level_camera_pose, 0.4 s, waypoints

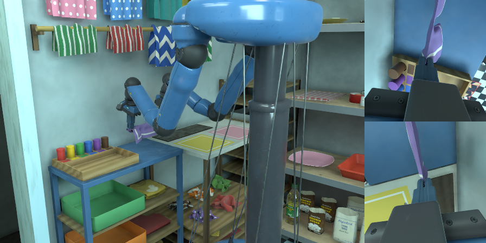R -126 443 1852, -25 96 10, -70 -25 66, 2. L -268 443 1700, -13 96 24, 71 25 -66, 2. Base. Camera 1323, 0 24 97, 100 1 0
R468611713475596510430475566002 L433611675487596524571525434002 B500500500

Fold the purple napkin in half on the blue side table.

R469611713476596511430475566000 L433611675486596524571527434003
